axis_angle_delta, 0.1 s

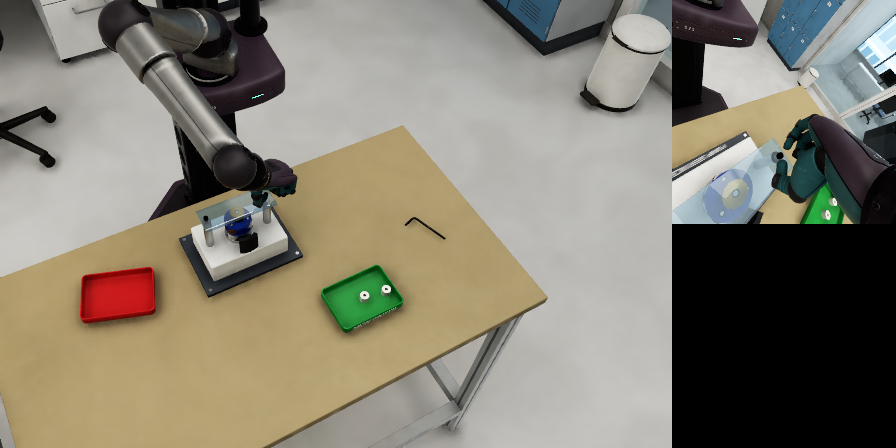R 511 -22 152, 0 -1 -100, -50 86 -1, 8, tips 18 31 106, 18 64 108, 6 43 74, -10 41 65, -22 40 58. Base. Camera 1347 -325 1255, -52 29 -80, 43 90 5

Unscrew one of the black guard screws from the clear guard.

position: 0.1 -0.2 0.0; rotation: 0.02 -0.01 -1.00 38.5; thumb: 0.0 0.0 0.0; index: 0.0 0.0 0.0; middle: 0.0 0.0 0.0; ring: 0.0 0.0 0.1; little: 0.0 0.0 0.0
base: 0.0 0.0 0.0
